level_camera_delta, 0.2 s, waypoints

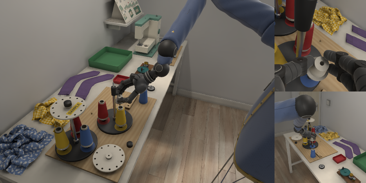R -69 610 801, -76 65 2, -20 -25 95, 21, tips 0 -23 177, 15 16 177, -15 25 179. Base. Camera 1503, 2 58 81, 100 -4 0

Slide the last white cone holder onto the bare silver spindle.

R501507500500500500486t500505499i500501501m500492497 B500500500
